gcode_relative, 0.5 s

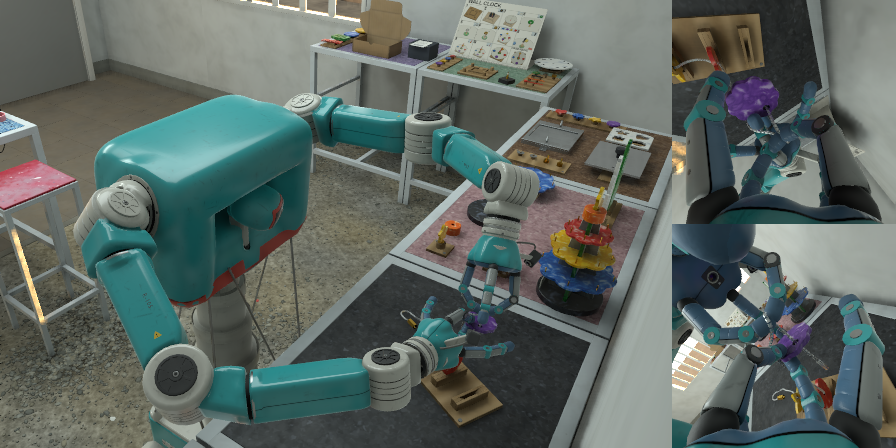R 604 -19 176, 21 97 -11, -2 -11 -99, 0, tips 0 -5 122, 76 0 121, 0 8 122, -75 0 122. L 627 -25 211, 14 -55 -82, 97 24 1, 0, tips 0 4 112, 76 0 121, 0 -4 113, -75 0 122. Base. Camera 796 -757 817, -45 72 -53, 84 55 3

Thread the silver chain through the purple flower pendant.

T1 G91 G1 X0.0 Y0.0 Z0.0 A0.0 B0.0 C0.0 S0.0
T2 G91 G1 X-3.5 Y35.1 Z-1.8 A-6.5 B-0.8 C-1.1 S16.1
T2 M100 (thumb) 0.0 16.1 4.2
T2 M100 (index) 16.9 0.0 -11.1
T2 M100 (middle) 0.0 -19.7 5.2
T2 M100 (ring) -17.0 0.0 -10.8
